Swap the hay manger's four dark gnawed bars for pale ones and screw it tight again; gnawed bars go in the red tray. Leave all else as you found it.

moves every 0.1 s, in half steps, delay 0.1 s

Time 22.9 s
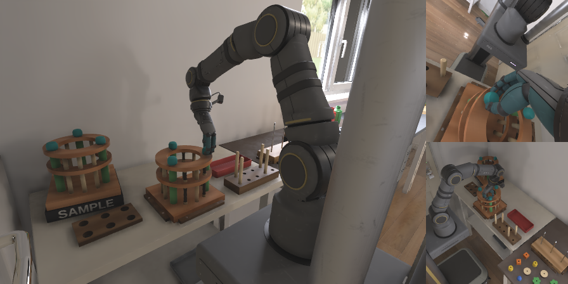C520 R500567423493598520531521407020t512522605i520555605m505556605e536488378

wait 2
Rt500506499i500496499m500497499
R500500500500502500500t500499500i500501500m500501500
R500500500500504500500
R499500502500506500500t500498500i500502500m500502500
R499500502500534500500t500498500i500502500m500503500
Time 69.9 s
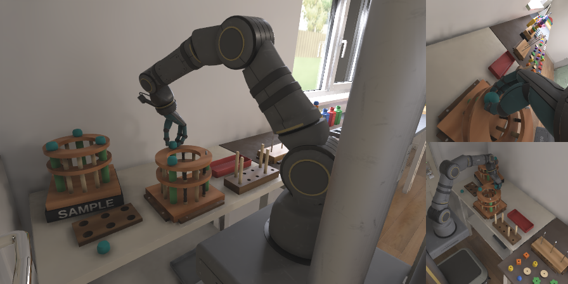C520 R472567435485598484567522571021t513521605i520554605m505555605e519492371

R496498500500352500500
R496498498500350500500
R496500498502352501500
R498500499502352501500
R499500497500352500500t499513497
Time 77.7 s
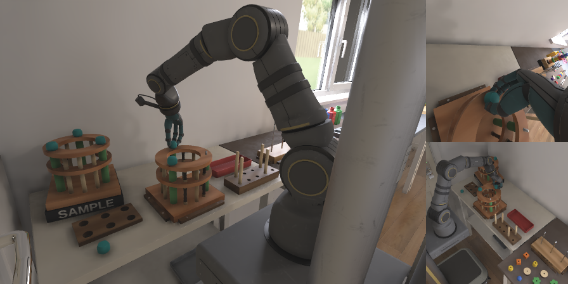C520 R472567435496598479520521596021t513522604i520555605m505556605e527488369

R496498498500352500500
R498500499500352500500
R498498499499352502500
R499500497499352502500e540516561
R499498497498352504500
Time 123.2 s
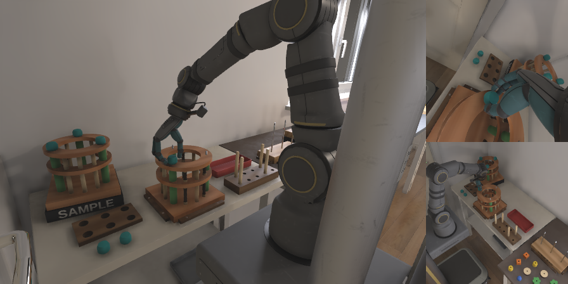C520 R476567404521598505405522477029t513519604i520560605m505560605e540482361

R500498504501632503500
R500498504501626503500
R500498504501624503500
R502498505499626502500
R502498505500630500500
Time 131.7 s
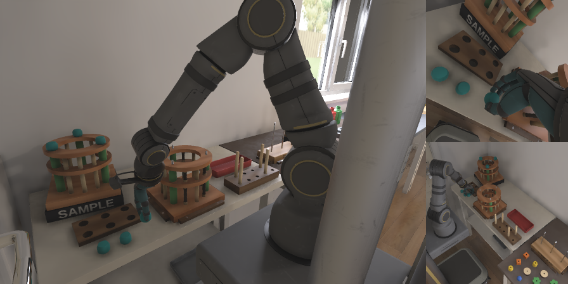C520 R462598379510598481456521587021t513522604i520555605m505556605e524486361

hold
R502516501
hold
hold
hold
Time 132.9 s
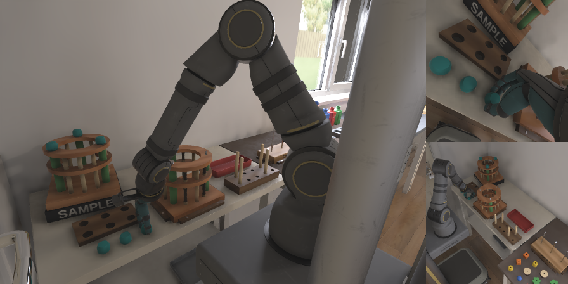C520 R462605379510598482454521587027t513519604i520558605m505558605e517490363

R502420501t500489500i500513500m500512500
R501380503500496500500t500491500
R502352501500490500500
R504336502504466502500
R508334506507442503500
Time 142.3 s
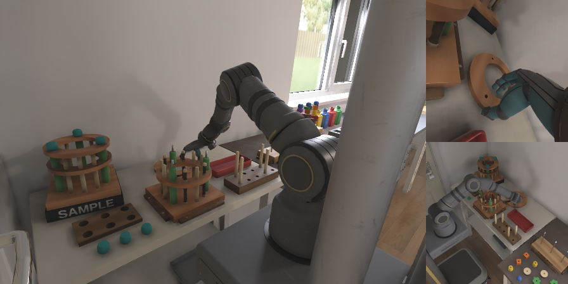C520 R484600471498600507403496522044t513510605i521568606m506567605e521512398

R500354500e506448461
R500350496496500498500e507452461
R492356479e509448453
R482370454494500499500
R466404417
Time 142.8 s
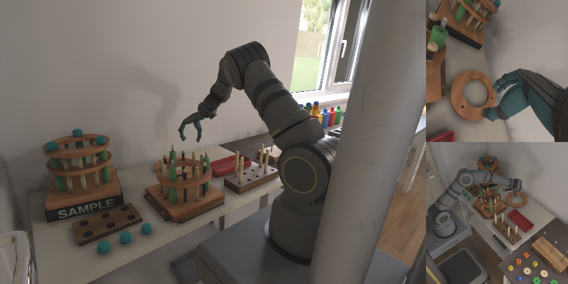C520 R483570469499600505402498522044t513511605i520567606m506568605e522500388

R455440390494500499500
R445472370
R444490362495498497500
R444502362
R448510371495500497500
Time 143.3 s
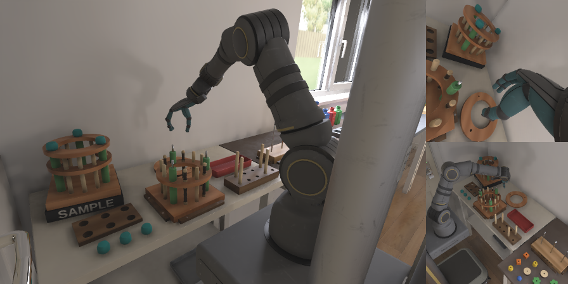C520 R473559444499600502402499522044t513511605i520567606m506568605e527488369

R459526401496500498500
R474538434
R489534468
hold
hold
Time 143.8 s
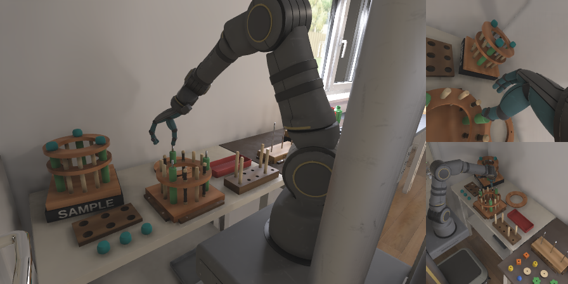C520 R466565427500600500402500522044t513511605i520567606m506568605e530485364

hold
hold
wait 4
R501522503t500505500i500495500m500495500
R501544503498500499500
R502560501t500505500i500495500m500495500
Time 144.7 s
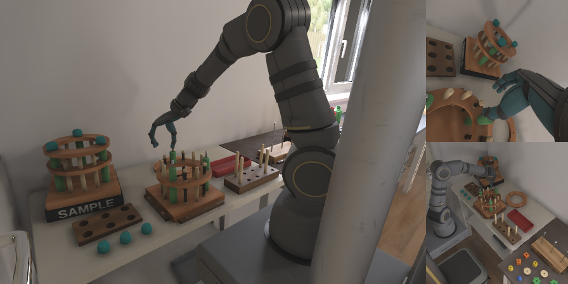C520 R466567427500600500402500522040t513512605i520565606m506566605e529485364

R502558501t500505500i500494500m500495500e473514514
R502544501t500504500i500494500m500495500
R500528500t500504500i500494500m500495500
R500514500t500504500i500493500m500495500
Rt500505500i500493500m500495500
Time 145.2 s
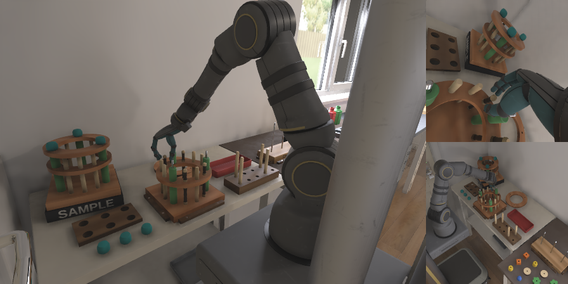C520 R466577427501600500402501522025t513519605i520556606m506557605e524488367

Rt500505500i500493500m500495500
Rt500505500i500493500m500494500
Rt500505500i500493500m500494500
Rt500505500i500493500m500494500
Rt500506500i500494499m500494500
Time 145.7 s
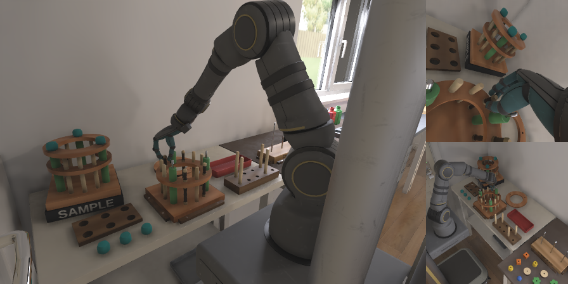C520 R466577427501600500402501522011t513525605i520547606m506550606e524488367

Rt500506500m500494500
Rt500502499m500498499
Rt500506498i499496499m500498498
hold
Ri499497499
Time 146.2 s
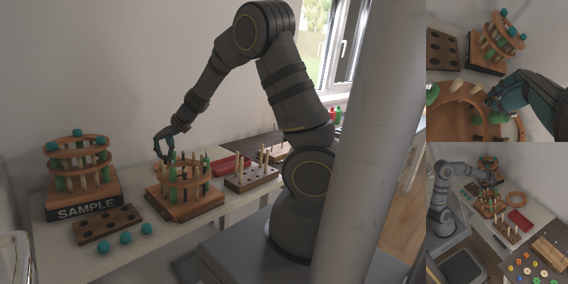C520 R466577427501600500402501522005t513528605i520543606m506547606e524488367

R502486501
R501462503t501505499m499497499
R501426503i500499500
R500394500
R500368500
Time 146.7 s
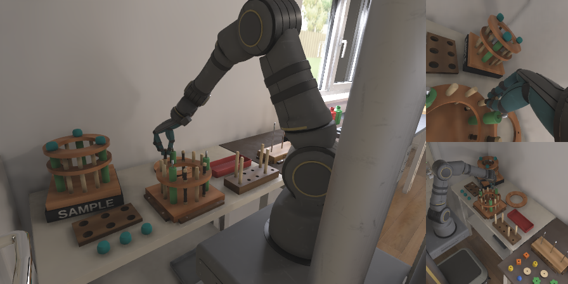C520 R466567427500600500402500522004t512528605i520542605m505547605e528486364

R502354501499502502500
R512354512495508502500
R528364529489520504500t501506498i499498499
R554394554485528504500m500497498
R579434580482532505500
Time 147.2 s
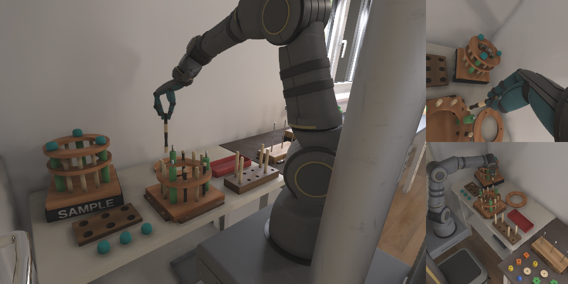C520 R469540429499600496404500528003t513528605i520542605m505547606e535483361

R597470599481534507500t501506498m500496498
R606490608483534507500i500501500
R609498610485534508500e475524557
R611502611485534508500e477530567
R611502611484534510500e483536578
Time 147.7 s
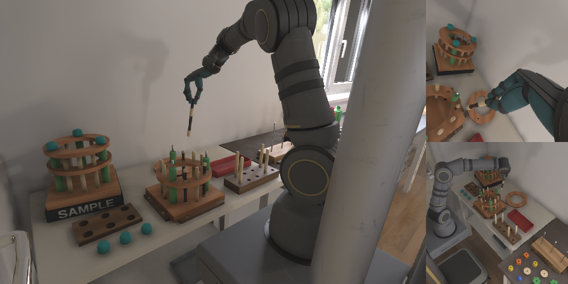C520 R489534450491598485414500551003t513528604i519540605m505547605e534485368

R611502611486534511500e496542587
R610508608486534511500
R608520604488534512500
R589550587487534514500
R563592559489534515500
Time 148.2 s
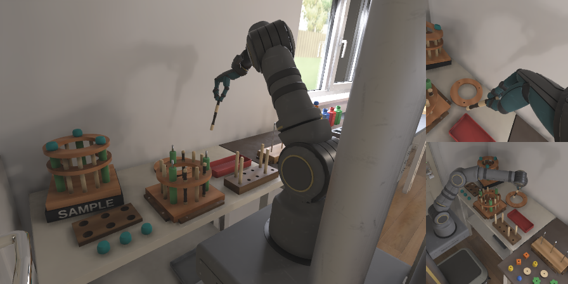C520 R512536472479595478429501571003t513528604i519540605m505547605e533494387

R534624532489534515500
R515638511491532514500
R505630503493524510500e485518513
R503608499
R500574500499506502500
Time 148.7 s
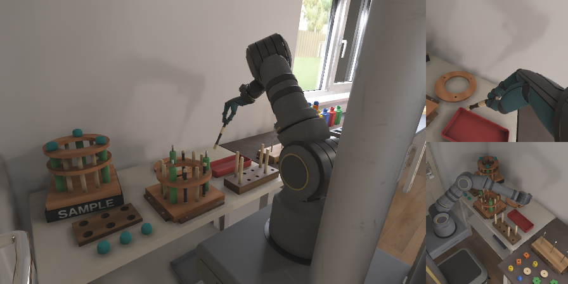C520 R518563478464590477447500585003t513528604i519540605m505547605e534501395

R500540500
hold
hold
hold
hold
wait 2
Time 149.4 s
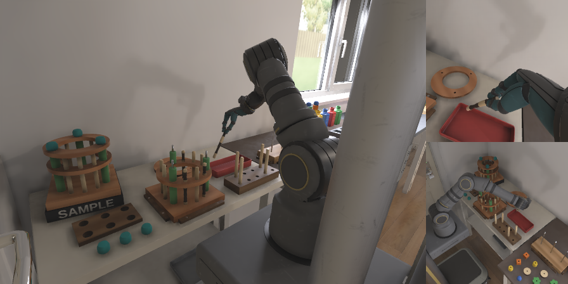C520 R518569478464590478447500585003t513528604i520541605m505547605e533502396

R498498499
hold
Rt500506498
hold
hold
R500530500
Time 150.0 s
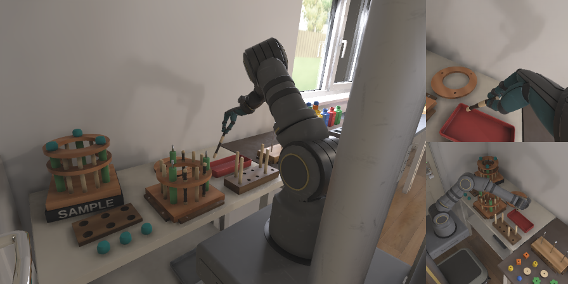C520 R518568478464590478447500585003t512528604i520541605m505547605e533502396

R501558498
R501572498
R502564501
R515548510
R529540518
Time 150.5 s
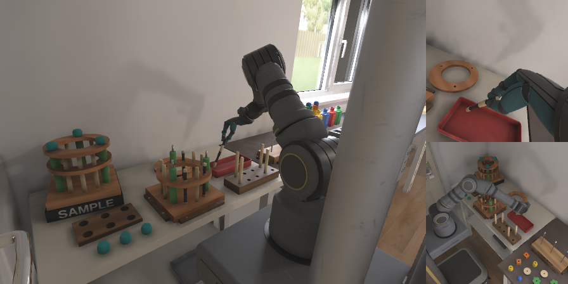C520 R518580478464590478447500585003t512528604i520541605m505547605e533506399

R541536526
R543538525
R540542523
R536546522
R533550520
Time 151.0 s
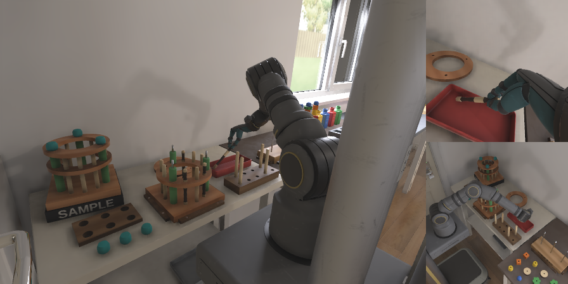C520 R526589483464590477447500585003t512528604i519540605m505548606e538514406

R527554517
R522556515t500506499m500494497e509546522
R517556510
R510540507t501504500i500499500m500498500
hold
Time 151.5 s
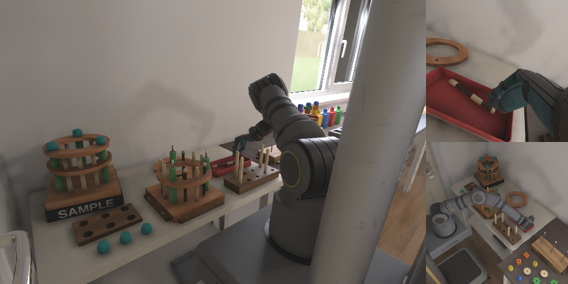C520 R531600486464590477447500585000t512533603i519540605m505542603e540523410

Rt501503499m500500501
hold
hold
R500462500501498498500i500499500
R500424500502492496500t500497501i501505501m500505501
R497378501508478488500t500489501i501514501m500513501
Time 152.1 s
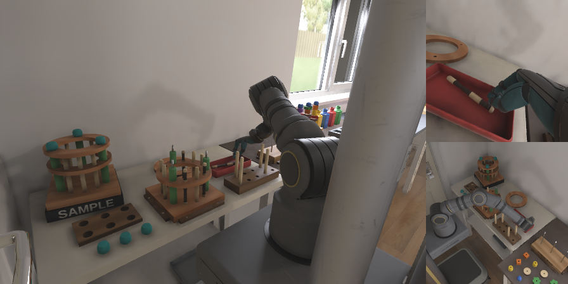C520 R531600486464591478447500585000t513533603i520541605m505543604e541523410

R500354496513464482500t500485501i501519501m500517501
R511348477519452478500
R533362449522448477500i499511499e496428454
R559402413524446478500
R578442387526446479500
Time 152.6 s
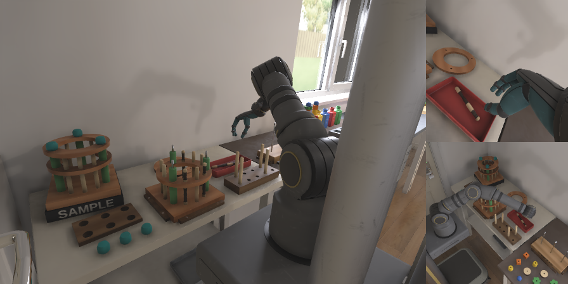C520 R535570481483597482425499566028t513519604i520560606m505560605e540506401

R589474369526446482500
R591492366527448484500
R577508386521458488500
R558520415514470493500
R534520452506482496500e506488483
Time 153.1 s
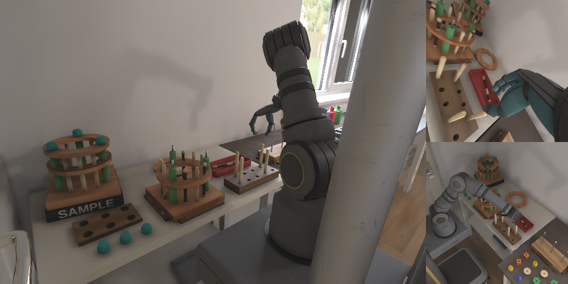C520 R551565458498600497408499538030t513518604i520561605m505560605e543493388

R516514476
hold
hold
hold
hold
hold
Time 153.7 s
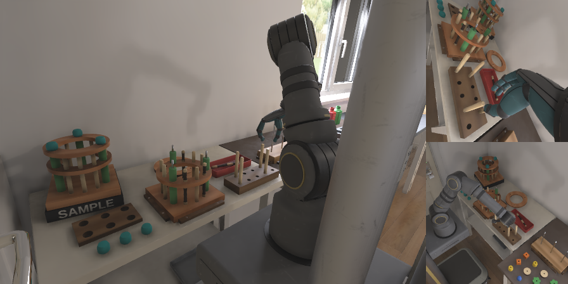C520 R556567452500600500405500531030t513518604i520561605m505560605e544491386

R501522503t500503500i500497500m500497500
R503544504t500505500i500495500m500495500
R503558504i500495500m500495500
R502556501503500499500t500504500i500495500m500495500
R502542501t500502500i500498500m500499500
R500528500t500503499i500498499m500498499
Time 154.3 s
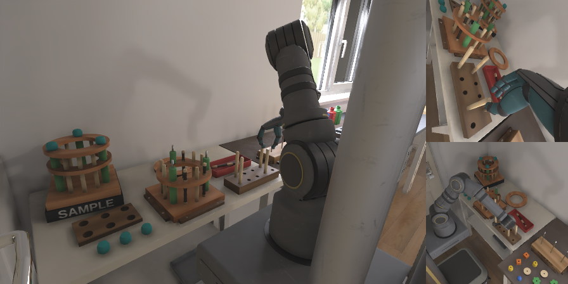C520 R556575453500600500405500531020t513523604i520556606m505555606e544494389

Rt500501500i500498500m500499500
Rm500498500
R500502500t500503499i500498499m500497499
Rt500501500i501500500m500499500
Rt500502500i500499500m500499500
Rt500503500i500498500m500499500
